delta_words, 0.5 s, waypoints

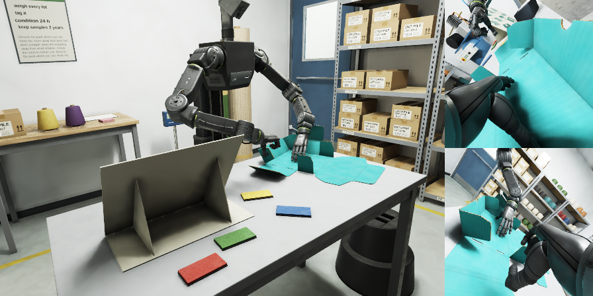R 195 380 1158, 33 92 21, 78 -39 49, 28, tips 13 11 91, 13 66 91, 5 37 63, -8 34 56, -18 33 50. L 351 477 1347, -1 100 -2, 49 2 87, 81, tips 14 27 95, 20 -109 93, 3 -112 99, -13 -111 92, -33 -104 71. Base. Camera 1281, -2 29 96, 100 5 0

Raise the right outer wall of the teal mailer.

R left 31 down 76 near 38 tipaway 2 tipright 3 close 1t500500500i500500500m500499500r500500500l500500500 L down 10 away 2 tipaway 1t497495503i500500500m500509505r500501500l501500501 B500500500
